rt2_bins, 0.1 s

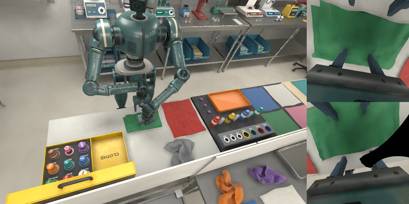R 328 -36 37, 12 -1 -99, -1 -100 1, 69. L 446 -41 21, -14 1 -99, 2 100 1, 61. Base. Camera 961 -267 961, -57 28 -77, 30 94 13

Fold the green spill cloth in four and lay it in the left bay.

0 131 127 126 129 131 128 86 130 128 130 128 125 128 87 128 128 128
